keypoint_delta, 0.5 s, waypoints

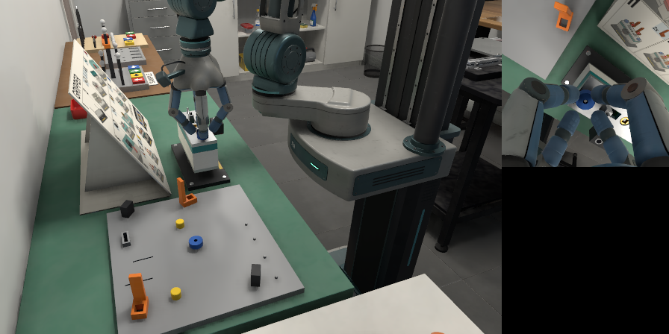R -110 368 767, 0 100 0, -19 0 98, 27, tips 0 -23 157, 23 0 157, 0 23 157, -23 0 157. Base. Camera 1359, 0 53 85, 100 1 0

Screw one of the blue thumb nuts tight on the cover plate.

R500500500542500538459500463t500499500i502500500m500501500r500500500 B500500500
